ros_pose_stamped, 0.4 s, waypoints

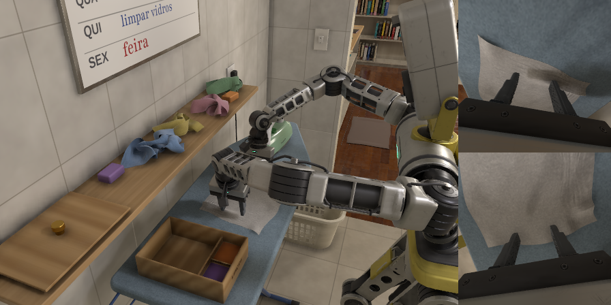R 529 -117 913, 2 24 -97, 100 -6 0, 56. L 545 64 915, -1 -24 -97, 100 -6 0, 56. Base. Camera 236 941 1653, 30 -81 -50, -94 -33 -2
right_pose: {position: {x: 0.5293, y: -0.1171, z: 0.9133}, orientation: {x: -0.724, y: -0.680, z: -0.090, w: 0.081}}
right_gripper: {position: 0.0561}
left_pose: {position: {x: 0.5452, y: 0.0641, z: 0.9152}, orientation: {x: 0.723, y: 0.680, z: -0.088, w: 0.083}}
left_gripper: {position: 0.0556}
base: {forward: 0.0000, left: 0.0000, turn_left: 0.000}

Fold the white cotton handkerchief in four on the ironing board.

right_pose: {position: {x: 0.5315, y: -0.1184, z: 0.8950}, orientation: {x: -0.724, y: -0.679, z: -0.088, w: 0.086}}
left_pose: {position: {x: 0.5484, y: 0.0639, z: 0.8957}, orientation: {x: 0.723, y: 0.680, z: -0.088, w: 0.082}}
